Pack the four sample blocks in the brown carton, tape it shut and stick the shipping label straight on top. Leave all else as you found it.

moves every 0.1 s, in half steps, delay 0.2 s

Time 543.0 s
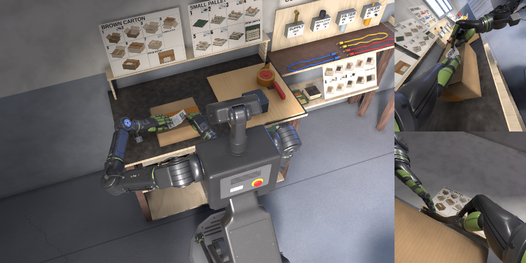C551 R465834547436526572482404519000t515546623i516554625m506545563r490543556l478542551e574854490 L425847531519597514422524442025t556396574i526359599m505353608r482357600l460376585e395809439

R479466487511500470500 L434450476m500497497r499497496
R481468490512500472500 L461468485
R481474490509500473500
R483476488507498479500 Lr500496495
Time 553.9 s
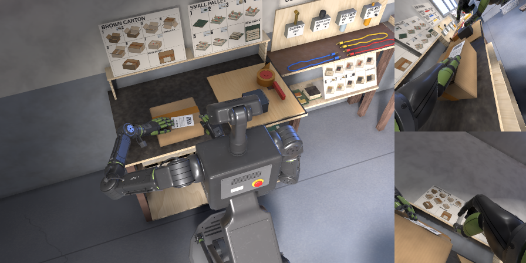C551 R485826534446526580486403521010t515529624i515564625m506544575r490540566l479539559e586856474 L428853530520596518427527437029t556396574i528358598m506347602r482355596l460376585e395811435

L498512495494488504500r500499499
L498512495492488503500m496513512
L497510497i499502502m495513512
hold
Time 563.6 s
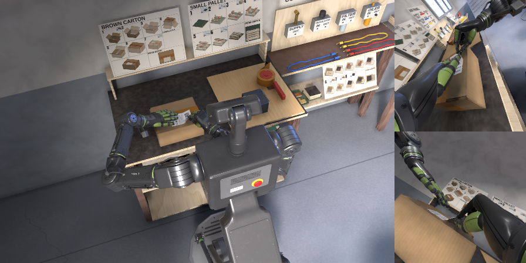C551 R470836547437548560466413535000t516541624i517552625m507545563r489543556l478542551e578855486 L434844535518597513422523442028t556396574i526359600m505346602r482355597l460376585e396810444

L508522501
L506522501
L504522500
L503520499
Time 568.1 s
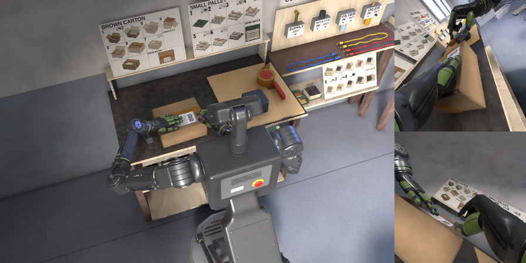C551 R481833545436548560466412535006t515532625i515562625m507544574r490540566l478539559e590853486 L438854536522596518422528444030t556396574i527356597m504346601r482356599l460376585e398816443

Lm496518516
R513488495 L495512496r501504503
R535464480 L498490495i500504505r501503502
R552448470 L503472497m496517514r501501501
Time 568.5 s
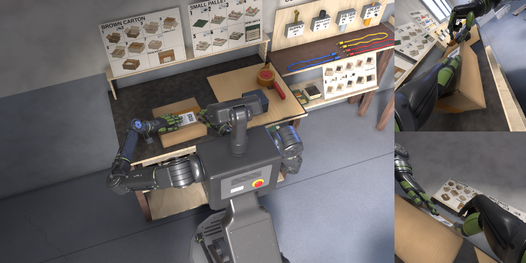C551 R482833545436548560467412535006t515532625i515562625m507544574r490540566l478539559e590853486 L438854536522596518422528444030t556396574i527357597m504346602r482356599l460376585e398816443

R558442466 L512464498i500501501m497515512r500498498
R558442466 L532472503i500497497m498508506r499497497
R559440464 L553484509i500496496m500501501
R545454471 L558498512m502493494
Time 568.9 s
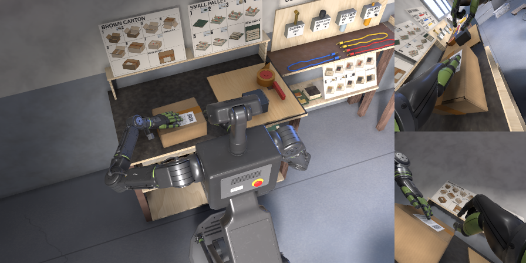C551 R492822539436548560466413535006t515531625i515562625m507544574r490540566l478539559e600849487 L440848536519597515422524443021t556396574i526360601m500361615r483357599l460376585e397813445

R523478488 L544508510i500498497m504487489e507504518
R505494498 L524518506
L510526502m502492493
L503520499i500499498
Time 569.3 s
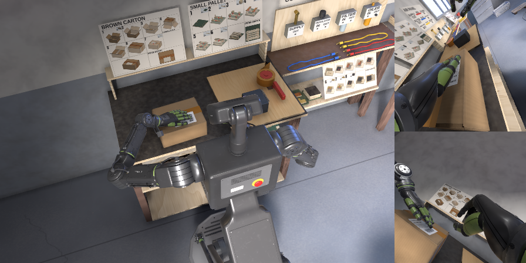C551 R500815535436548560467412535006t515531625i515562625m507544574r490540566l478539559e608845488 L450848538518597514422523442027t556396574i526357598m503352607r482356598l460376585e399814449

L499502497
L493482495m501503503
L487466495i501499498m501504503
L471466487i501500500m500500499
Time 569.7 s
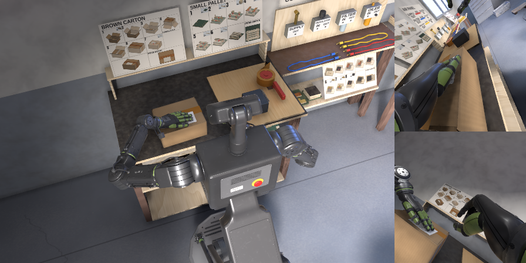C551 R500815535436548560467412535006t515531625i515562625m507544574r490540566l478539559e608845488 L451851538519597514422523442029t556396574i526358599m504346602r482356598l460376585e400815449

L448482480
L434496476i500500499
L438504478m500499499
L455512483i500500499
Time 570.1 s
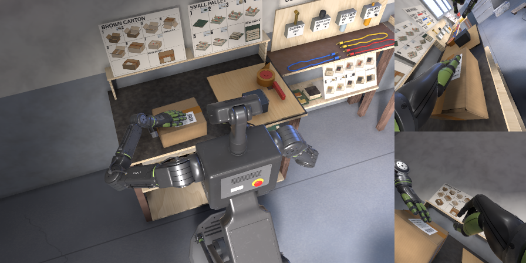C551 R500815535436548560467412535006t515531625i515562625m507544574r490540566l478539559e608845488 L442846535518597514422523442028t556396574i527360601m504347602r482356598l460376585e397812446

L480522491i500495494
L496528498
L502530501
L503522499
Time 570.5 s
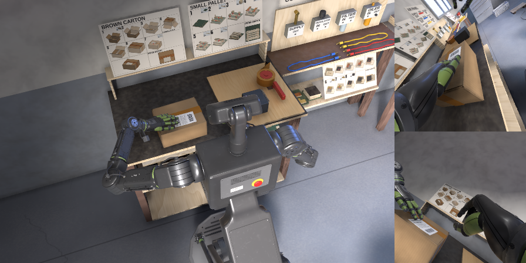C551 R500815534436548560466412535006t515531625i515562625m507544574r490540566l478539559e608845488 L434850533518597514422523442028t556396574i526361602m504347602r482356598l460376585e396811441

L503514499
hold
Li501500499m500502503
hold
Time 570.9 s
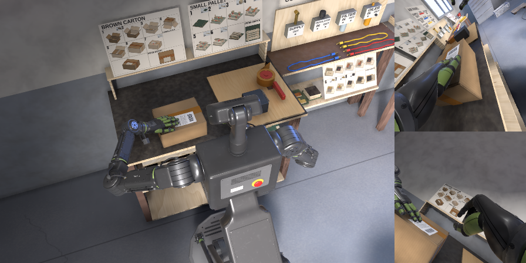C551 R500815534436548560467412535006t515531625i515562625m507544574r490540566l478539559e608845488 L434853533520597515422525443031t556396574i526356597m504345600r482355597l460376585e397813441

Li500503503m500503504
L503506499i501500498
R504498500 Li501500498
Li501500497
Li500503501
Li501501498m500504504
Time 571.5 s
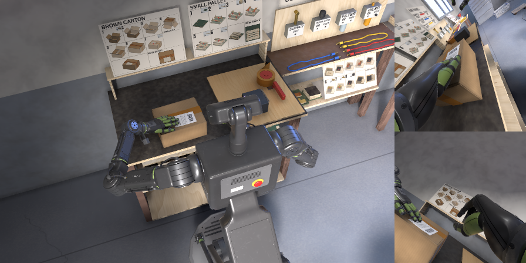C551 R500815534436548560467412535006t515531625i515562625m507544574r490540566l478539559e608845488 L434853533520597516422525443030t556396574i527356597m504345600r482355597l460376585e397813440

Li501498495m500505505
R502498501 L503502499i500499498
L501486498i500498499m500505506
L497466497i499501504
